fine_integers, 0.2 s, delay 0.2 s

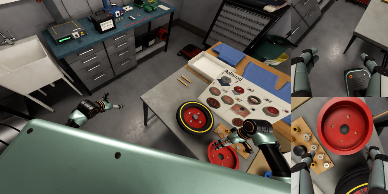R 321 -440 92, -15 -3 -99, -45 89 4, 125, tips 0 -72 145, 12 71 146, -12 71 147. L 402 299 151, 60 -11 -79, -18 -98 0, 107, tips 0 63 145, 12 -61 147, -12 -62 147. Base. Camera 117 15 797, 50 12 -86, 23 -97 0
32125,-44027,9157,6885,-29089,-82,12544,0,-7188,14547,1152,7064,14633,-1152,7068,14679,40225,29949,15090,29056,-2573,9980,10708,0,6278,14548,1151,-6126,14689,-1151,-6156,14665,0,0,0

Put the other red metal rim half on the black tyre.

25774,-44570,7417,10832,-26757,1475,12610,0,-7208,14519,1152,7092,14624,-1152,7081,14691,40196,29967,15106,29051,-2561,9974,10692,0,6286,14543,1152,-6128,14670,-1151,-6151,14623,0,1,1
